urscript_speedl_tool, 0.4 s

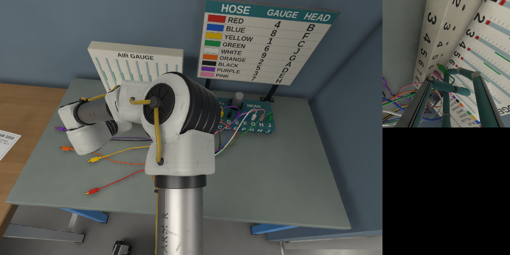R -137 609 485, 41 46 79, 10 -88 46, 35, tips 0 53 154, 6 6 199, -8 5 199. Base. Camera 692, 5 84 54, 100 -6 0

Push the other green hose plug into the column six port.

speedl(in_tool([0.000, -0.029, 0.011, 0.22, 0.10, 0.17]), a=5)
rq_move(222)
set_thumb([0.000, 0.000, 0.000])
set_index([0.000, 0.000, 0.000])
set_middle([0.000, 0.000, 0.000])
set_base([0.000, 0.000, 0.000])
